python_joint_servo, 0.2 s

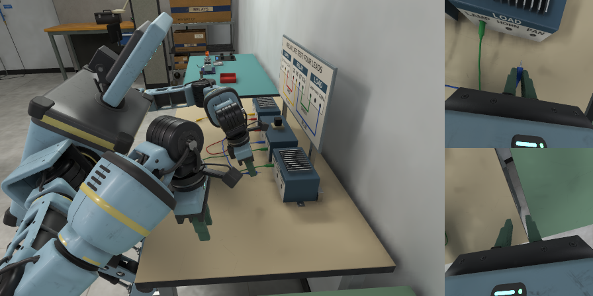R joints 144 76 -78 118 104 -110 51, 410 -392 1053, 17 -2 -99, -11 -99 0, 28. L joints 129 1 -86 81 77 -92 80, 552 -72 948, 34 0 -94, 0 -100 0, 11. Torso joints 335. Base. Camera 443 -761 1467, 2 85 -53, 100 -4 -3
right.servo_j([2.508, 1.335, -1.356, 2.066, 1.811, -1.923, 0.888])
right.gripper.move(0.028)
left.servo_j([2.256, 0.014, -1.496, 1.420, 1.349, -1.605, 1.397])
left.gripper.move(0.011)
torso.move(0.335)
base.move(0.000, 0.000, 0.000)

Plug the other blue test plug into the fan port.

right.servo_j([2.508, 1.334, -1.356, 2.067, 1.812, -1.923, 0.889])
left.servo_j([2.256, 0.015, -1.496, 1.422, 1.349, -1.604, 1.398])
left.gripper.move(0.000)
base.move(0.000, -0.015, 0.000)
